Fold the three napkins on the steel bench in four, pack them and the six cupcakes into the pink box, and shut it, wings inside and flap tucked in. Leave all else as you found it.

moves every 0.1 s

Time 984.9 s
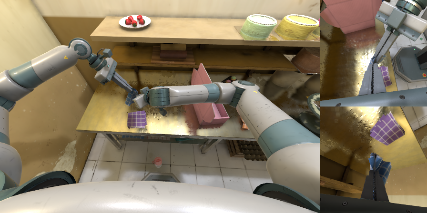C555 R471629358454569556423500437003e585590330 L462616359554584499498500400002e363574305 E503554

R505500499495492493500 L503501499500500498500
R506499499494491492500 L503502499500500497500
R506500499493489490500 L503502498
R507500499493488489500 L503503498500500497500
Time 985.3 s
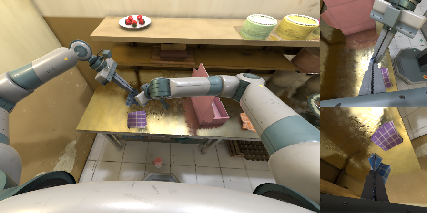C555 R472629358456577546430503429003e586583332 L463617359557582498498500400002e363575304 E503554

R508501498492486488500 L504503498501500497500
R508500498492486487500 L504504499501500497500
R508500499492486487500e495469509 L504504499500500497500
R507500499493486487500e490469509 L504504499500500497500
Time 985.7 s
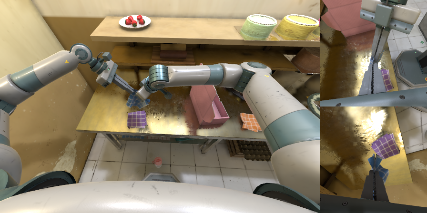C555 R475630358462587532443506418003e585573335 L464619359560580499498500400002e362577303 E503554

R508500499493486488500 L504504499500500497500
R508500498494486488500 L505504498500500497500
R509500499494485489500 L505505498500500497500
R510500499494484488500 L506506498500500497500
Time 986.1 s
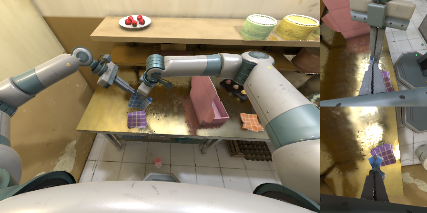C555 R477630358470593520459506409003e582565337 L465621359563578499498500400002e362578302 E503554

R510501500494484488500 L506506498500500497500
R510501500494483487500 L506507499500500497500
R510501501494483487500 L506507498500500497500
R510501501494484488500 L506507499500500497500
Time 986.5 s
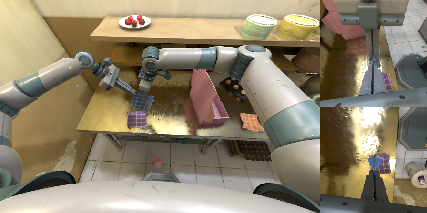C555 R480631358482598508479504402003e577560339 L467623359565576498498500400002e362581301 E503554

R510501501495485489500 L506506498500500497500
R509501500496487490500 L505506499500500497500
R508500500497489492500 L505505498
R506499500498492494500 L504504499
